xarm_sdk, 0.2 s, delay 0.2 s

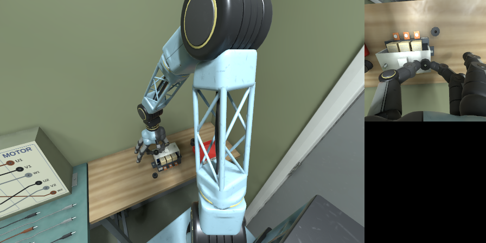R 520 -46 969, 1 2 -100, 30 95 2, 21, tips 0 -23 175, 30 98 175, 0 21 177, -30 101 174. Camera 8 154 1648, 61 -44 -66, -59 -81 0
arm.set_servo_cartesian([519.6, -45.7, 969.1, 178.9, 0.3, 162.3])
arm.set_gripper_position(116)
arm.move_thumb(0.0, -22.9, 174.7)
arm.move_index(30.3, 98.4, 174.9)
arm.move_middle(0.0, 21.1, 177.2)
arm.move_ring(-30.3, 101.4, 173.6)

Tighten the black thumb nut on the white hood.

arm.set_servo_cartesian([519.8, -46.4, 970.0, 178.8, 0.3, 119.1])
arm.set_gripper_position(31)
arm.move_thumb(0.0, 2.1, 163.7)
arm.move_index(30.3, 96.3, 176.0)
arm.move_middle(0.0, -18.7, 156.5)
arm.move_ring(-30.3, 96.6, 175.5)
